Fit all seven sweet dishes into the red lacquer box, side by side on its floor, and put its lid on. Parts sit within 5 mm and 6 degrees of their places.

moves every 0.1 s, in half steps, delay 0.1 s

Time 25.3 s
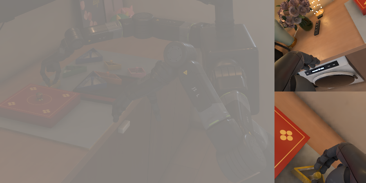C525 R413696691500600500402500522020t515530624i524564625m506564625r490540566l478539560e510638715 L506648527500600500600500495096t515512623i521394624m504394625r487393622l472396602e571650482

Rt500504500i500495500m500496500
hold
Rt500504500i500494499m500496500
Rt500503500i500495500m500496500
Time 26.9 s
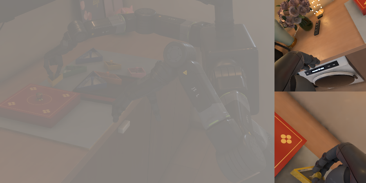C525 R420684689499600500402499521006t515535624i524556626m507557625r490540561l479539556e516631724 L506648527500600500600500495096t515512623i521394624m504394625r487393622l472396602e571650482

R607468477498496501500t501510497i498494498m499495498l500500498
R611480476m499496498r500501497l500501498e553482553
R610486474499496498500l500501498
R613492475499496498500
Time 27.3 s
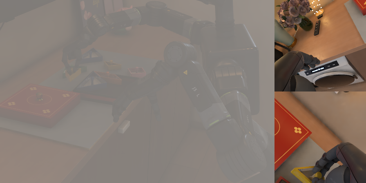C525 R439678685498600499402498519005t515536624i523556626m506557625r490540558l479539553e524628733 L506648527500600500600500495096t515512623i521394624m504394625r487393622l472396602e571650482

R613496475500496500500
R613500475r499501499l500501499
R611502476497496500500
R613504475497496500500
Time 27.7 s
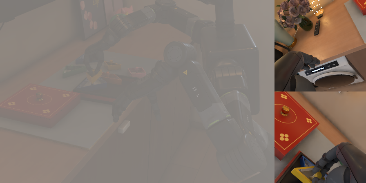C525 R462677680497600500401497517005t515536624i523555626m506556625r490541557l478540552e534628741 L506648527500600500600500495096t515512623i521394624m504394625r487393622l472396602e571650482

R606508475r500502499l500501499e529500519
R597512477500498500500e521498512
R577518484
R551524488499498498500
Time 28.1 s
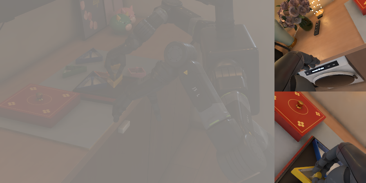C525 R484679674496600498401496515005t515536624i523555626m506556625r490543556l478542551e541628745 L506648527500600500600500495096t515512623i521394624m504394625r487393622l472396602e570650482

R525522494
R507510500
hold
R501498502
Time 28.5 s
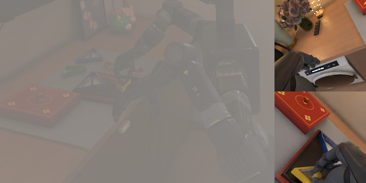C525 R491683673496600498401497514005t515536624i523555626m506556625r490543556l478542550e542630746 L506648527500600500600500495096t515512623i521394624m504394625r487393622l472396602e571650482

hold
hold
R500502500498496501500
R499506498497492502500
R500510500
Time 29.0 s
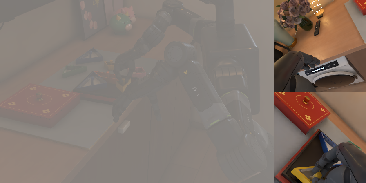C525 R491683673496600498401497513005t515536624i523555626m506556625r490543556l478542550e542630746 L506648527500600500600500495096t515512623i521394624m504394625r487393622l472396602e571650482

R500514500
R500520500
R500522500
R501522502
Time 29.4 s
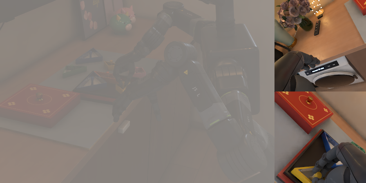C525 R491687672496600496401496511005t515536624i523555626m506556625r490543556l478542550e543632747 L506648527500600500600500495096t515512623i521394624m504394625r487393622l472396602e571650482

R501522502
R501518502
R501514502t500507498i499495498m500498499
R500508500t500503499i500498499m500499499
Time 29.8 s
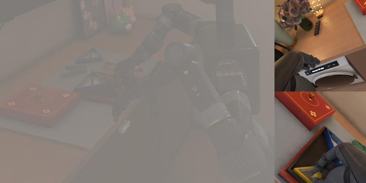C525 R491691672496600497401496511005t515536624i523555626m506556625r490543556l478542550e543634747 L506648527500600500600500495096t515512623i521394624m504394625r487393622l472396602e571650482

R500504500t500499500i500501500m500501500
Rt500499500i500502500m500501500
Rt500498500i500502500m500502500
Rt500498500i500503500m500503500
R501496502t501494500i500507500m500506500r500499501l500499501
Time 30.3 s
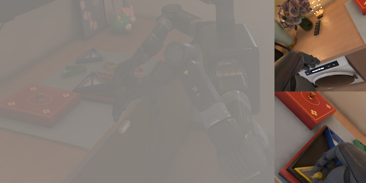C525 R491693672496600496401496511009t515534624i524557625m506558625r490543556l478542550e543635747 L506648527500600500600500495096t515512623i521394624m504394625r487393622l472396602e571650482

R501478502t501489500i500510500m500508500r500499502l501497503
R500458507t500491500r500498506l500499504
R507458537t500497500r500499504l501498504
R516470573500502497500m501502501r500499506l501499505
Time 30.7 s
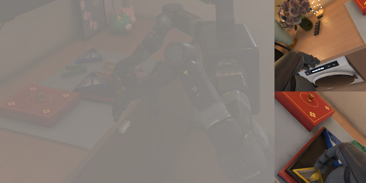C525 R491688673496600496401496511026t515525624i524566625m506566625r490542558l478540553e544633747 L506648527500600500600500495096t515512623i521394624m504394625r487393622l472396602e571650482

R521484596500504497500r500499505
R524492604502506499500l500501503
R523496607502506499500l500500502
R520498606503506498500r500500501
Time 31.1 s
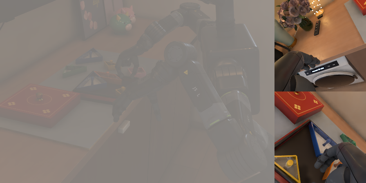C525 R495684691497600497401497513027t515525624i524568625m507568626r490540565l479539558e566634755 L506648527500600500600500495096t515512623i521394624m504394625r487393622l472396602e571650482

R520500606503506498500
R520500606500506497500e600516494
R522500605500504497500e587520491
R522500605503504498500e577518486
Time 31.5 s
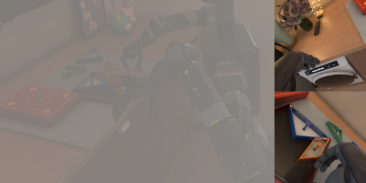C525 R500684716499600498402499518027t515525624i524568625m507568626r490540566l478539559e594638755 L506648527500600500600500495096t515512623i521394624m504394625r487393622l472396602e570651482

R519502597502504499500e561510485
R517508584502506499500e546510489
R511512559e530506490
R506514535502502499500
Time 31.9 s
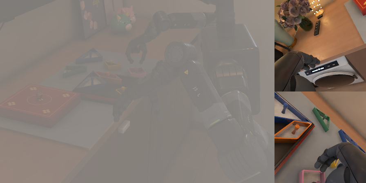C525 R504685734500600499402500521027t515525624i524568625m507568626r490540566l478539559e603640753 L506648527500600500600500495096t515512623i521394624m504394625r487393622l472396602e571650482

R502512516
hold
R500500500
hold
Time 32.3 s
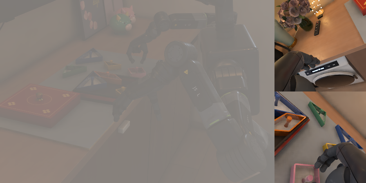C525 R505687739500600500402500521027t515525624i524568625m507568626r490540566l478539559e605640752 L506648527500600500600500495096t515512623i521394624m504394625r487393622l472396602e570650482

hold
hold
R497500500
hold
hold
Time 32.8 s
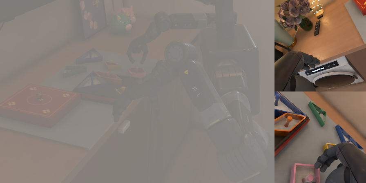C525 R505688739500600500402500521027t515525624i524568625m507568626r490540566l478539559e605640752 L506648527500600500600500495096t515512623i521394624m504394625r487393622l472396602e570650482

hold
R499510498m500499500
R500522497t500504500i500498500m500497499
R499530498t500501501m500497500
R499530498t500501500i500499500m500499500
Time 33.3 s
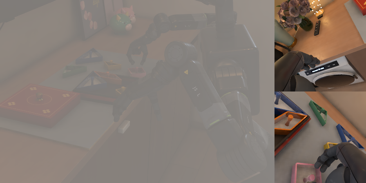C525 R505690738500600500402500521026t515526624i524567625m507567625r490540566l478539559e605639752 L506648527500600500600500495096t515512623i521394624m504394625r487393622l472396602e570650482

R500526500501502502500t500505499i500497499m500497499r500500499l500501499
R500518500t500501500i500499500m499500500r500500501l500501500
R500508500
Rm500501501r500500501
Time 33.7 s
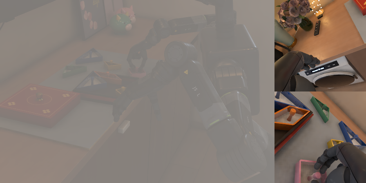C525 R505695738500600500403499522019t515530624i524565625m506564625r490540565l478539559e605639752 L506648527500600500600500495096t515512623i521394624m504394625r487393622l472396602e570650482

hold
Rt500502500i500497500m500497500
Rt500505500i500495500m500494500
Rt500505500i500495500
Rt500505500i500495500m500494500
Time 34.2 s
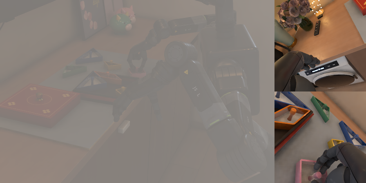C525 R505696738499600500403499522018t515530624i524563625m506562626r490540566l478540559e605639752 L506648527500600500600500495096t515512623i521394624m504394625r487393622l472396602e570650482

Rt500505500i500495500m500494500
Rt500504500i500495500m500494500
Rt499500500i500494500m500499499
Rt500503499i500498499m500497498
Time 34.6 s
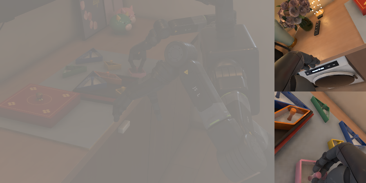C525 R505696738499600500403499522008t515535625i524557626m506557626r490540566l478540559e605639752 L506648527500600500600500495096t515512623i521394624m504394625r487393622l472396602e570650482

Rt500509497i499498498m500496497r500500498l501500499
Rt501511497i499498498m500495498r500500497l501500497
R497496500r500500497
R497478500t501508497r500500497
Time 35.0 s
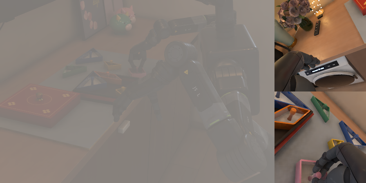C525 R505696738500600500403499522006t515535624i524556625m507556625r490540565l479540558e605639752 L506648527500600500600500495096t515512623i521394624m504394625r487393622l472396602e570650482

R496456495500498500500i499496499r500500497l500500498
R489442471500494500500r500500497l500500498
R479442441500490500500
R469458416498488501500t500510497i499495498r500500497l501501498
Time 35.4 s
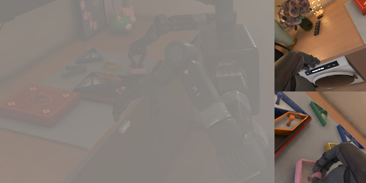C525 R504688736499600500402499521006t516536624i524557625m507556626r490540561l479540555e604639752 L506648527500600500600500495096t515512623i521394624m504394625r487393622l472396602e570650482

R463478405498488501500t500511497m499494497l501501498
R461490402498486501500r500501497l500501498
R461496399498486501500l500501498
R463498398498486501500
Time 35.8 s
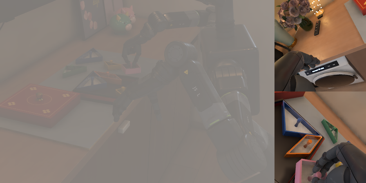C525 R497683717498600499401499511005t515536624i524556625m506556625r490540558l479541553e590637755 L506648527500600500600500495096t515512623i521394624m504394625r487393622l472396602e570650482

R464500400498486501500r500501499l500501499e397484498
R466498409500486503500e406482494
R470498421500488503500e415482488
R479504441498492501500r499501499
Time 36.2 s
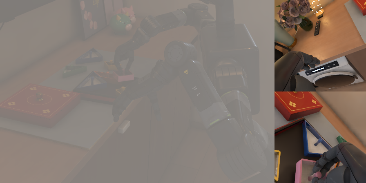C525 R489682697497600499400497501005t515536624i524556625m506556625r490541557l478542551e569634755 L506648527500600500600500495096t515512623i521394624m504394625r487393622l472396602e571650482

R486504463498496501500
R494502485
R499498496
hold
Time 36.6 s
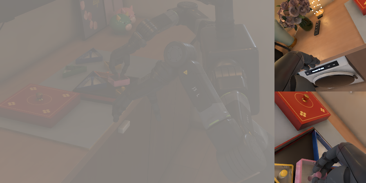C525 R486684688497600498400497498005t515536624i524556625m506556625r490542556l478542551e559632753 L506648527500600500600500495096t515512623i521394624m504394625r487393622l472396602e570650482

hold
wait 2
R501498502
R502498503
hold
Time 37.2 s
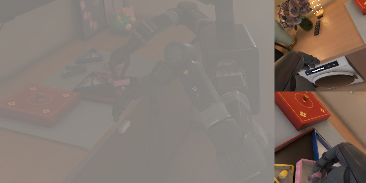C525 R486683687497600498400497498005t515536624i524556625m506556625r490542556l478542551e559632753 L506648527500600500600500495096t515512623i521394624m504394625r487393622l472396602e570650482

hold
hold
R502500499504494502500
R500504497508490501500
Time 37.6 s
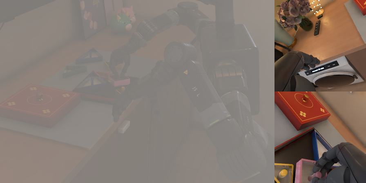C525 R486683688497600498400497497005t515536624i524556625m506556625r490542556l478542551e560632753 L506648527500600500600500495096t515512623i521394624m504394625r487393622l472396602e570650482

R502510499
R500514500
R502518499
R500522500
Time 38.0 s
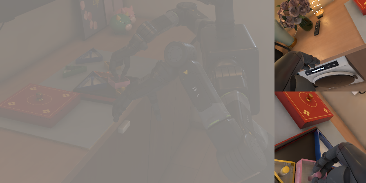C525 R486687687496600502400496493005t515536624i524556625m506556625r490542556l478542551e559633753 L506648527500600500600500495096t515512623i521394624m504394625r487393622l472396602e570650482

R501522502
R501520502
R500516500
R500512500t500508498i499496499m500496499
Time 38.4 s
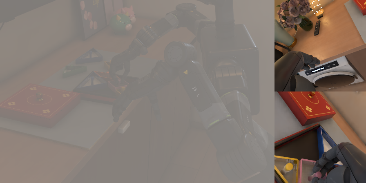C525 R486691688496600502400497493005t515536624i524556625m506556625r490542556l478542551e559634753 L506648527500600500600500495096t515512623i521394624m504394625r487393622l472396602e570650482

R500508500t500503499i500499499m500499499
R500504500t500499500i500501500m500501500
Rt500499500
R501502502t500498500i500502500m500502500
Rt500498500i500503500m500503500
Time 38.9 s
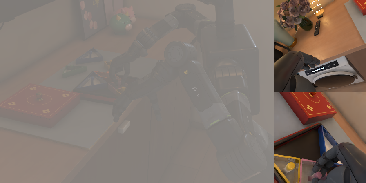C525 R486692687496600502400496493008t515534624i524557625m506557625r490542556l478542551e558635753 L506648527500600500600500495096t515512623i521394624m504394625r487393622l472396602e570650482

R501498502t500494500i500507500m500508500r500499501l500499501
R500476503t500492500i500509500m500510500r500497503l500500503
R498456511500502500500t500494500m500507500r500499506l500499504
R492456543500508500500r500499505l501497504
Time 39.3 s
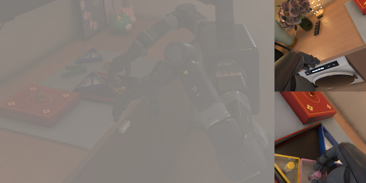C525 R486691688496600501400497493020t515529624i524564625m506564625r490541557l478541552e559635753 L506648527500600500600500495096t515512623i521394624m504394625r487393622l472396602e570650482

R486470579500516500500l501498505
R481484603499520498500r500500502
R480494609499520498500r500500502l500500502
R480498609499520498500r500500502l500500502
